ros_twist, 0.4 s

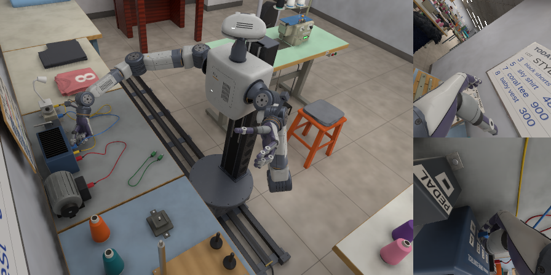R 781 -284 853, 83 52 -21, -30 8 -95, 0, tips 9 46 121, 15 65 127, 7 45 62, -10 43 56, -22 42 51. L 448 433 1268, 96 -23 13, -24 -97 1, 96, tips 15 12 123, 21 -106 124, 4 -106 125, -13 -107 122, -28 -104 102. Base. Camera 941 752 1851, -50 -50 -71, -76 65 8

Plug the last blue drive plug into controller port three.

right_twist: {linear: {x: -0.001, y: -0.001, z: 0.000}, angular: {x: 0.00, y: 0.00, z: 0.00}}
right_gripper: {position: 0.014}
right_thumb: {thumb_x: -0.005, thumb_y: -0.110, thumb_z: 0.040}
right_index: {index_x: -0.019, index_y: 0.106, index_z: 0.045}
right_middle: {middle_x: 0.000, middle_y: -0.004, middle_z: 0.023}
right_ring: {ring_x: 0.000, ring_y: -0.005, ring_z: 0.022}
right_little: {little_x: 0.001, little_y: -0.005, little_z: 0.019}
left_twist: {linear: {x: 0.000, y: 0.000, z: 0.000}, angular: {x: 0.00, y: 0.00, z: 0.00}}
left_gripper: {position: 0.096}
left_thumb: {thumb_x: 0.000, thumb_y: 0.000, thumb_z: 0.000}
left_index: {index_x: 0.000, index_y: 0.000, index_z: 0.000}
left_middle: {middle_x: 0.000, middle_y: 0.000, middle_z: 0.000}
left_ring: {ring_x: 0.000, ring_y: 0.000, ring_z: 0.000}
left_little: {little_x: 0.000, little_y: 0.000, little_z: 0.000}
cmd_vel: {linear: {x: 0.000, y: 0.000}, angular: {z: 0.000}}
